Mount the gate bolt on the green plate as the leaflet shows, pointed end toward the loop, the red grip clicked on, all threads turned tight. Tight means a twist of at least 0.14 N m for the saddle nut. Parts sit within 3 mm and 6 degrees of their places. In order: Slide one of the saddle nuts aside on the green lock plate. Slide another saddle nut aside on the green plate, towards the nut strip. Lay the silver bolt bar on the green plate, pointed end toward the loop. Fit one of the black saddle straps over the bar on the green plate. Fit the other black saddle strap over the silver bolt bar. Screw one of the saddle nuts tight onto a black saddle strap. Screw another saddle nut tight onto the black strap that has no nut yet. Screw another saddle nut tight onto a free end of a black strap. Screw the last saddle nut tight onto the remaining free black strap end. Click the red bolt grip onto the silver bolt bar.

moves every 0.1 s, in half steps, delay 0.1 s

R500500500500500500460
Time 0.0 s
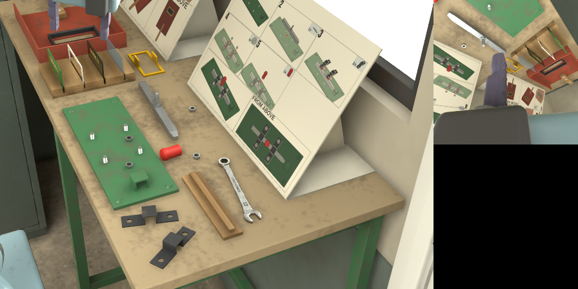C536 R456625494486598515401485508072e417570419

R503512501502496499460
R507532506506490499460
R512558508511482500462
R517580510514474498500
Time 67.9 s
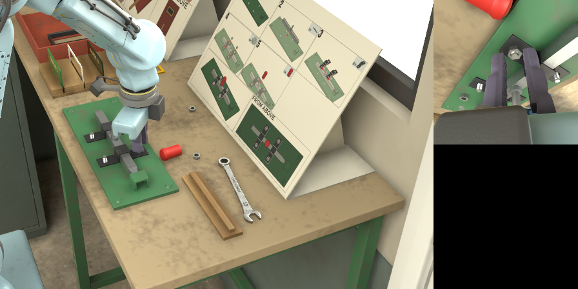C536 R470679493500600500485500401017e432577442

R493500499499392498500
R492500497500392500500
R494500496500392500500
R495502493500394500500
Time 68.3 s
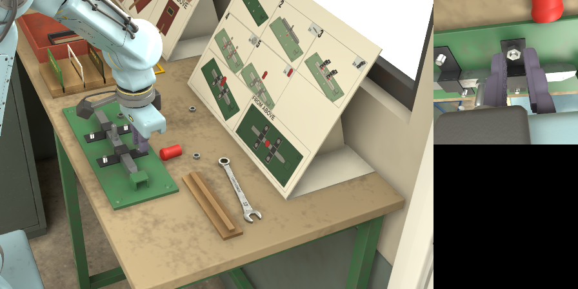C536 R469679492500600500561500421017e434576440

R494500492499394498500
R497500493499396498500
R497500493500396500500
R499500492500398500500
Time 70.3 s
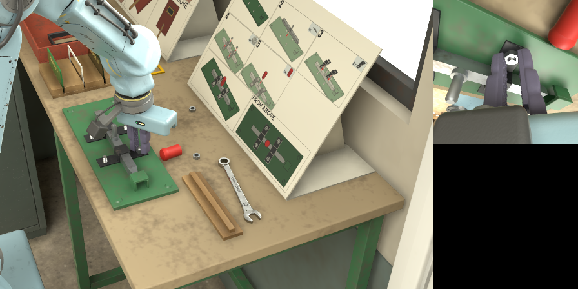C536 R469681491500600501586500449012e436576438

R503500503501608502500
R505500502499608503500
R504500500499606503500
R504500500500606500500
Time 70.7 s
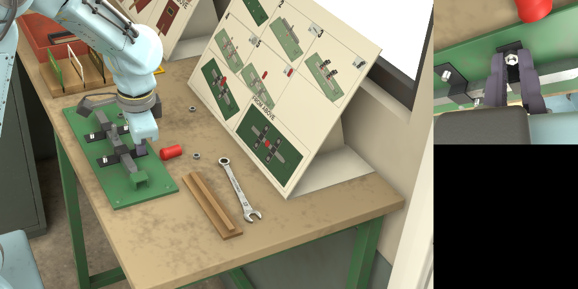C536 R469682492500600500522500403012e434577441

R505500498500606500500
R505500498501608502500
R505500496501608502500
R503500497501612502500
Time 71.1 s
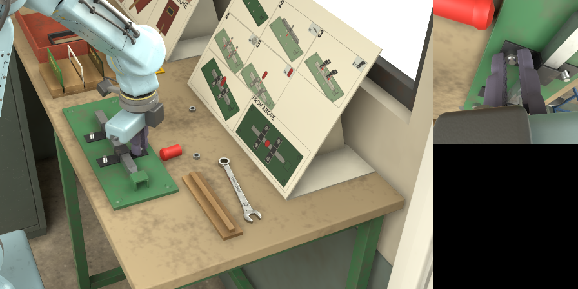C536 R471682492500600500445500416012e431577444

R503500497500612500500
R502500495500612500500
R500500496502606499500
R500500496503594501500
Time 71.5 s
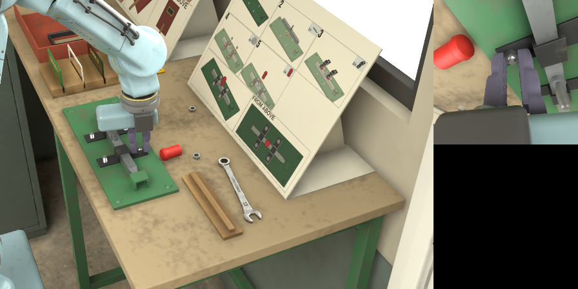C536 R471682491500600500401500486012e428577446

R499500498501570502500
R499500498500536500500
R500500500500510500500
hold
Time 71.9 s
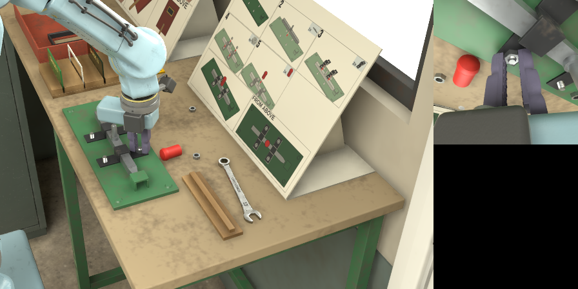C536 R471682490500600500403500526012e426577447

hold
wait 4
R500502500500514500500
R500502500500526500500
R498502501500522500500
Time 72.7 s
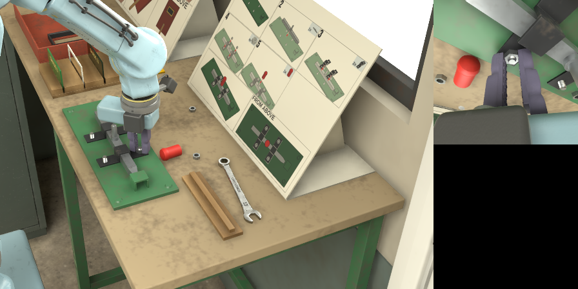C536 R471682490499600500404500529012e426578448

hold
hold
R500502500500502500510
R502502499500502500504
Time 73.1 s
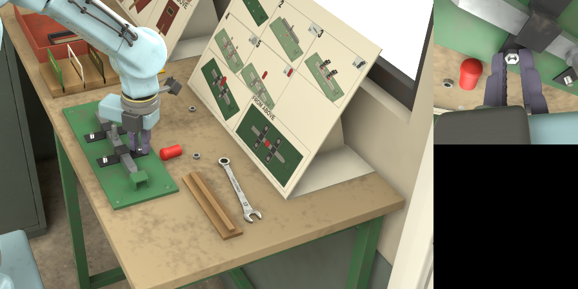C536 R471682490500600500407500538013e426578448

hold
hold
hold
hold
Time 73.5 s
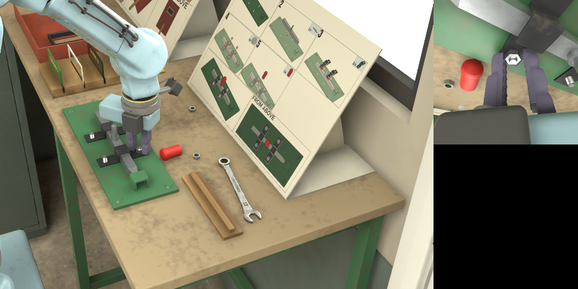C536 R472682490500600500408500538017e426578448

hold
R500476500500498500500
R500454500502494499500
R497450503502482499500
R496460511501470497503
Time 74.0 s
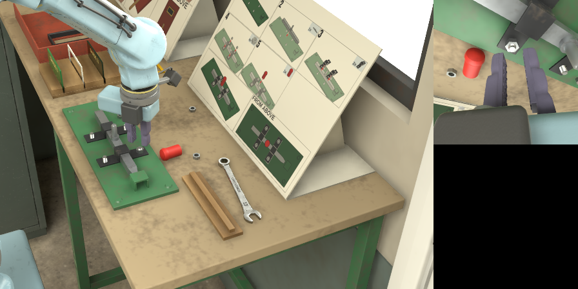C536 R471676490500600501406500535017e425576445

R495470513501460497500
R491478515503452497500
R491484519505438496500
R487488525504424494500
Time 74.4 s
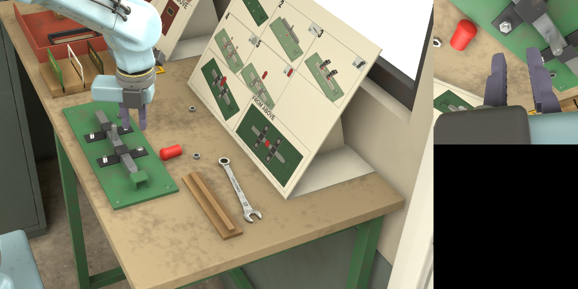C536 R470670493502600503400501502020e423575440

R486492528503416492500
R486496528502412490500
R486496528502412490500
R486498528500412491500
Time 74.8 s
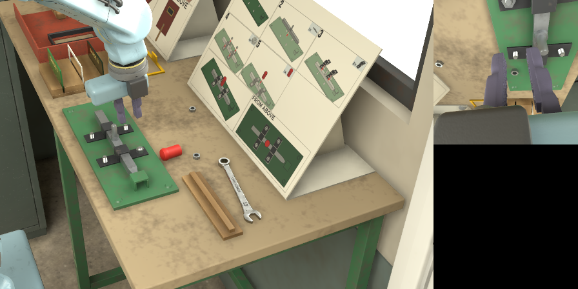C536 R467668499504600507419508443020e423574439

R486500528498412490500
R486500528498412490500
R483500527496410491500
R485500526494410492500
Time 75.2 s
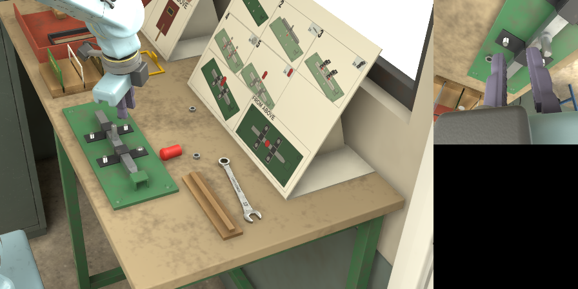C536 R464668505505599510473511404020e424575440

R485500526492412492500
R485502526492412492500
R483502527491412495500
R483500527490412498500
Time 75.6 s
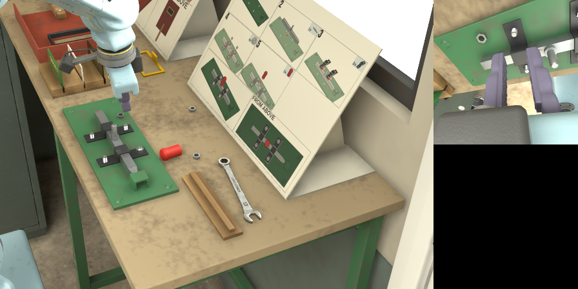C536 R460668511504600508540506408020e426576443

R485502526492412497500
R484506524493412499500
R485508522493420499500
R489514520494430501500
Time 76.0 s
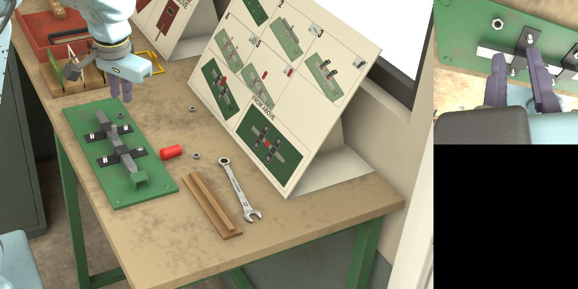C536 R457669516501600503588500452020e430578447

R491516515496446500500
R494522511496460502500
R495530509498474501500
R498534505498484501500
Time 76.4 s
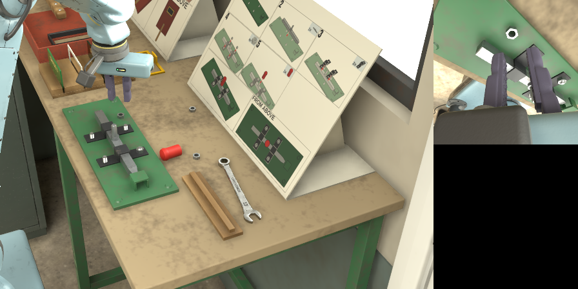C536 R455673519500600500599500487020e433580451

R496522502
R500508500
hold
hold
hold
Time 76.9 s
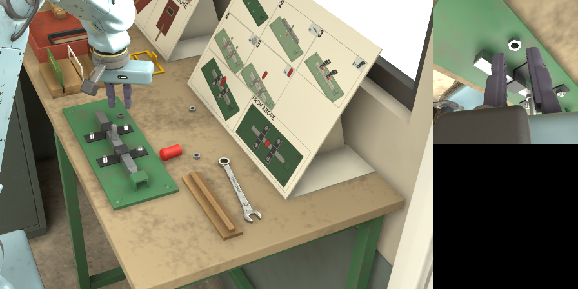C536 R455677520500600500600500492020e435582454

R499514498
R501528497500498500500
R502532499
R502526499
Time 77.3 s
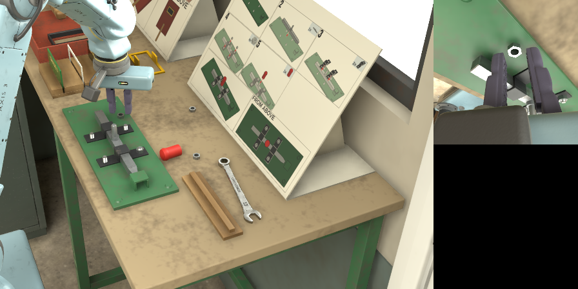C536 R455681519500600500600500493020e435583455

R502516499
hold
R500504500500500500480
hold
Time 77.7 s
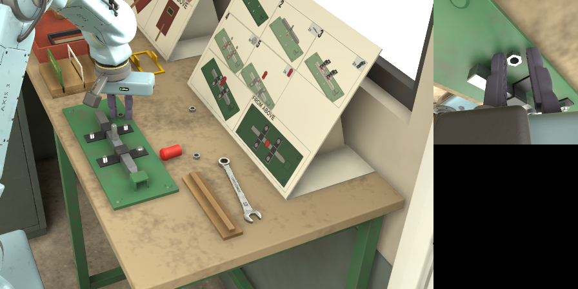C536 R455683519500600500600500493020e436584456

hold
hold
hold
hold
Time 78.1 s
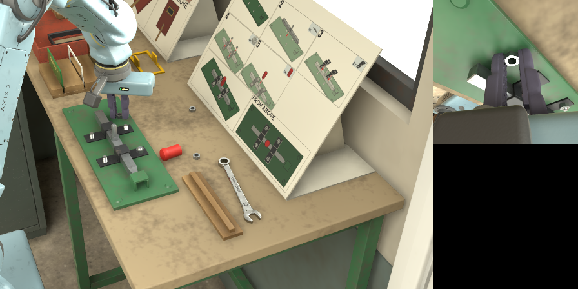C536 R455683519500600500600500493012e436584456

hold
hold
R501484497500494500500
R504468494500486500500
R507464486502472499500
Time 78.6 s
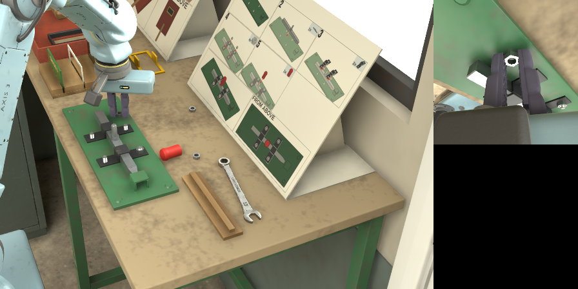C536 R455681519500600500600500496012e436583455

R508474479500456500500
R510480469499436498500
R514486463499424498500
R514492463500426500500
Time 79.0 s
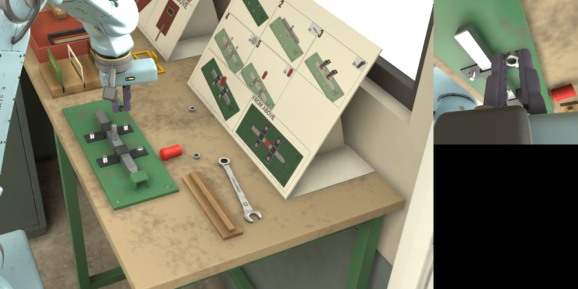C536 R457675514500600500594500534012e436580449

R512498468500434500500
R508508479500454500500
R503518488500474500500
R502516495500488500500
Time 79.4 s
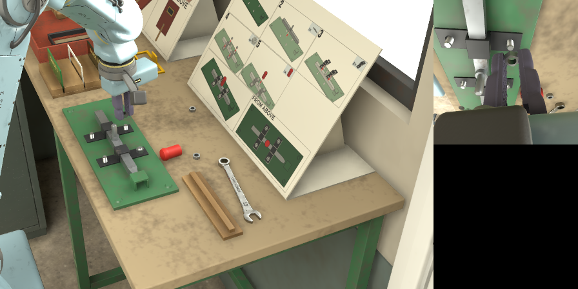C536 R460676508500600500571500570012e438579443

R501506497500496500500
R500500500
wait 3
R500502500
R500508500
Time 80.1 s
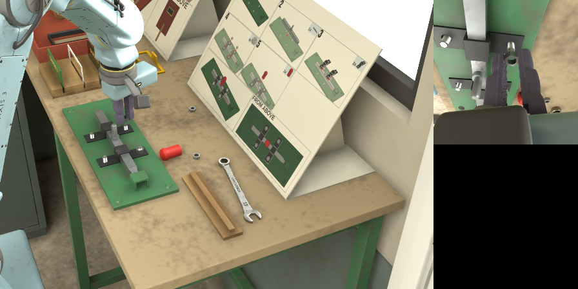C536 R460677507500600500569500572012e439579444

R500512500
R499512498
R499510498
R500510500
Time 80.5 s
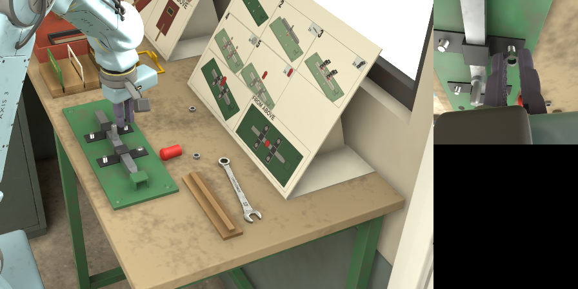C536 R460679507500600500569500572012e440579444

R501510502
R500508500
hold
hold
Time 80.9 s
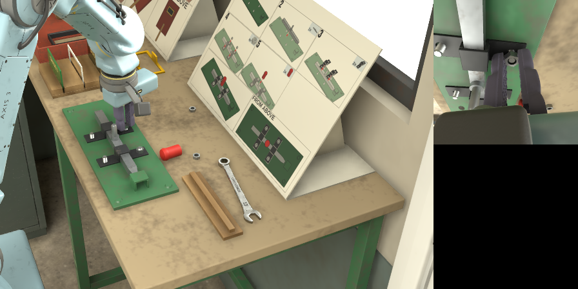C536 R460681507500600500569500572012e440580445

R498502501500532500500
R497502503500566500500
R497502503500590500500
R498502505500604500500
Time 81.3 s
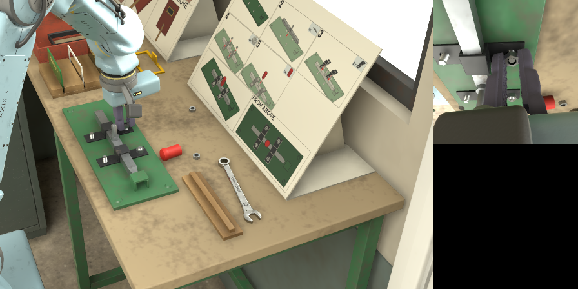C536 R460681507500600500584500554012e439580446

R498502505500608500500
R500502504501610502500e474500516
R500502504501610502500
R502502504500612500500
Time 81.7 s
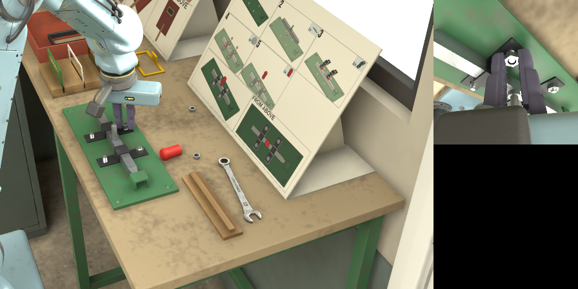C536 R459681509500600500598500478012e434580449

R502502504501610502500
R503502503501612502500
R503502503501612502500
R503502501501612502500
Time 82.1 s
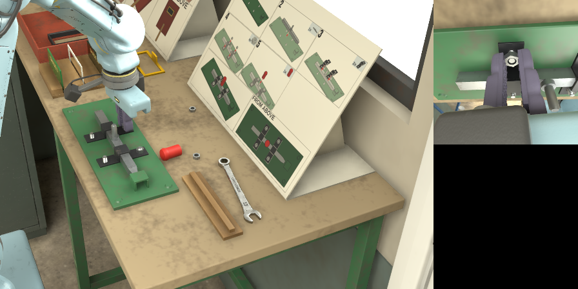C536 R460681510500600500549500413012e430580452

R504502500501612502500
R504502498501610502500
R504502498501612502500
R503502497501612502500
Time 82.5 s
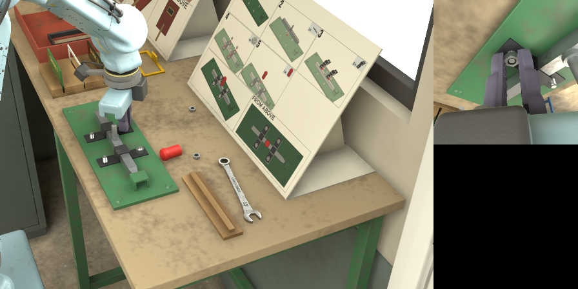C536 R461681510500600500470500405012e426581455

R503502497503612501500
R500502496503612501500
R500502496501610502500
R500502496501608502500
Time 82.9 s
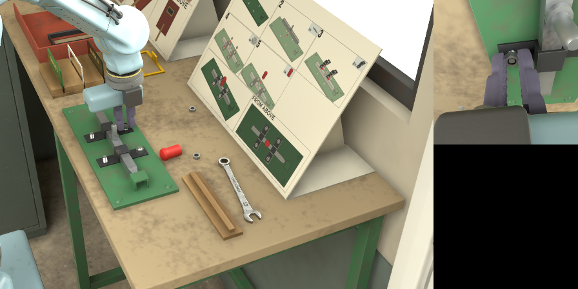C536 R462681509500600500409500459012e422581457

R498502496500596500500
R498502496500578500500
R497502499502548499500
hold
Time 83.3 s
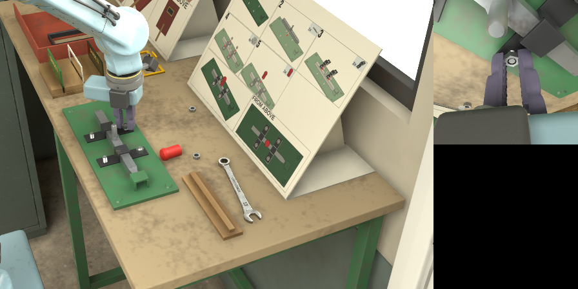C536 R462681508500600500404500528012e417582460

hold
hold
R502500499500500500510
R504500498500494500505
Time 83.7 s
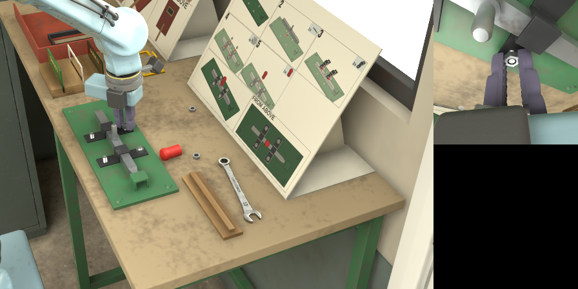C536 R462681508501600500406501535012e416582460

R504492500500464500500
R502486504500430500500
R501488506500406500500
R500494509500394500500
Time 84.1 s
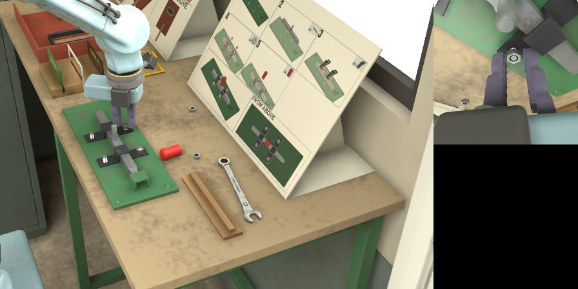C536 R463680508500600500400500509017e418581458

R500498509500388500500
R500500509499388498500
R497500508499388498500
R493500505497388499500
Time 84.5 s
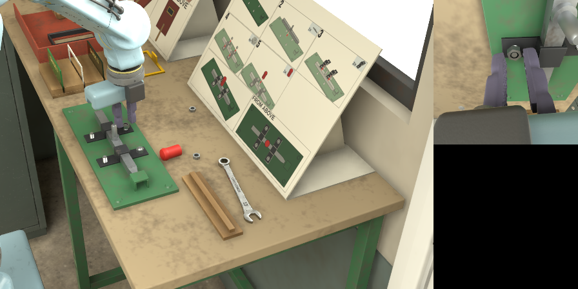C536 R463679510500600500426501433017e424581455

R492500501497388499500
R492500501500388500500
R491500500500386500500
R493500499499388498500
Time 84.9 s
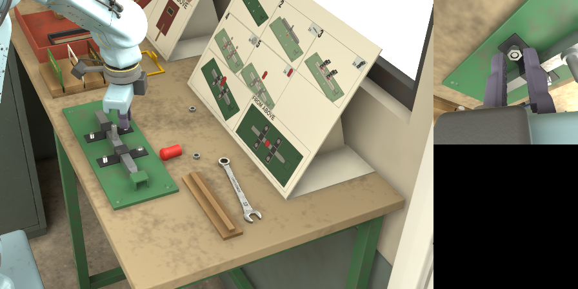C536 R461679511500600500501500400017e428580453

R492500497499386498500
R493500494497386499500
R495500493498390501500
R495500493500390500500
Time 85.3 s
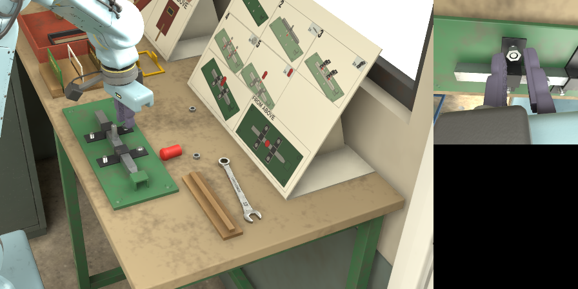C536 R459679510500600500576500435017e431580450

R497500493500392500500
R497500493499392498500
R500502491499396498500
R501508493500406500500
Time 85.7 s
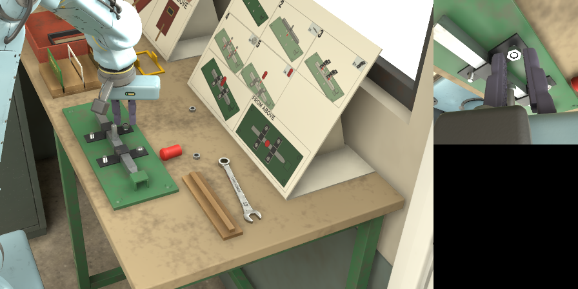C536 R459679508500600500599500512017e435579447

R502512495500422500500e513502499
R504510498500454500500e505502502
R502504499500486500483
R503502501500498500500
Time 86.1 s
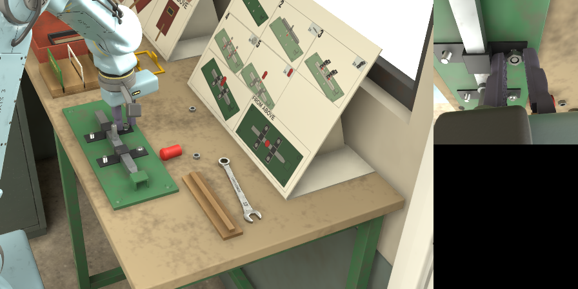C536 R459681507500600500578500563017e438580446

R503500503500506500500
R499500503500536500500
R499500503500568500500
R500500504501590502500
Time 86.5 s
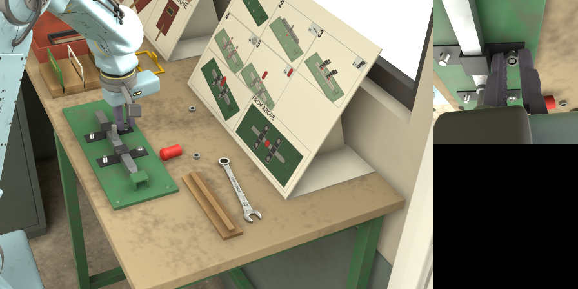C536 R460681507500600500584500555012e437580447

R500500504501602502500
R500500504500606500500
R500500504500606500500
R502500504500610500500
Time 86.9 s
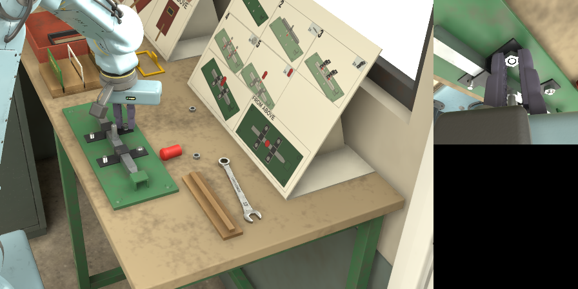C536 R459681509500600500599500485012e434580449

R502500504501610502500
R503500503501614502500
R503500501501614502500
R504500500501610502500
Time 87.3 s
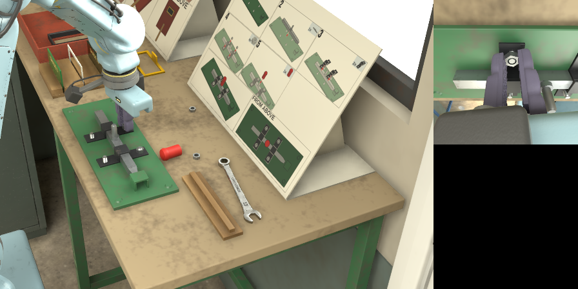C536 R460681510500600500555500416012e430580452

R504500498501612502500
R504500498500612500500
R503500497501612502500
R503500497501612502500
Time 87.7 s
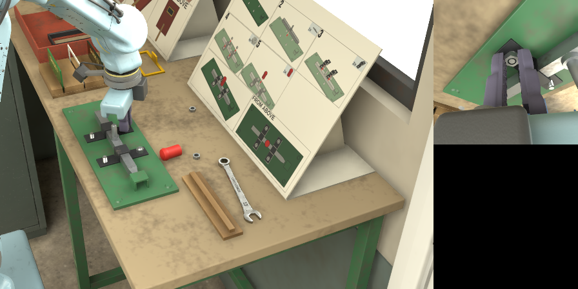C536 R461681510501600500474500403012e426581455

R502500495501612502500
R502500495501614502500
R500500496501614502500e468504516
R499500494502612499500
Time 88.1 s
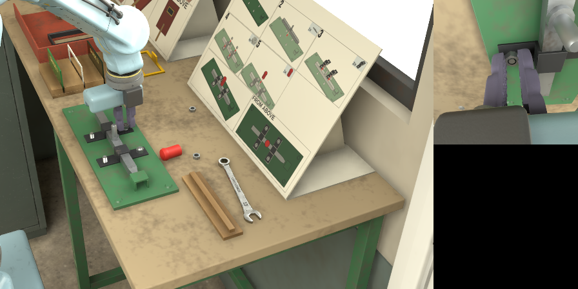C536 R462681509500600500410500457012e422581457

R498500495502602499500
R498500496501580502500
R499498498501544502500
hold
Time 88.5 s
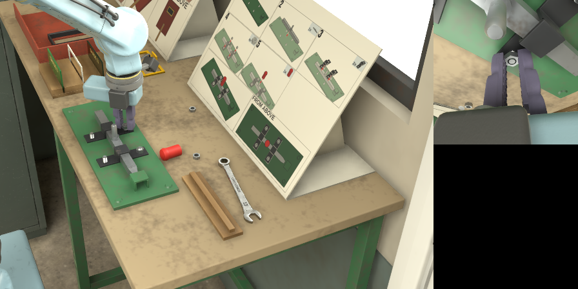C536 R462681508500600500404500529012e415583461

hold
R500498500500500500500
hold
R500498500500500500510
R502498499500500500505
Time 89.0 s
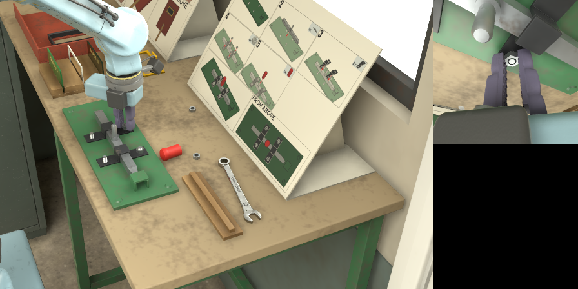C536 R462681508500600500406500535012e415583461

R504498498500492500500
R503494501500460500500
R502490505500428500500
R501492508500404500500
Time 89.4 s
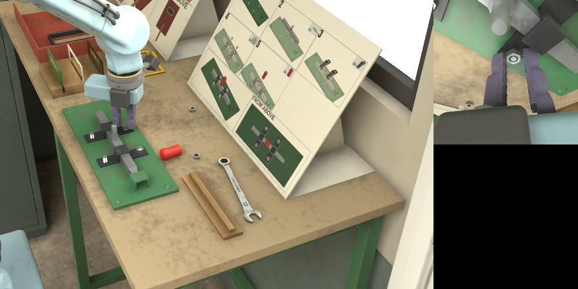C536 R463680508500600500401500516017e416582460

R501496508499392498500
R500498509499388498500
R497498508500388500500
R494500507498386501500
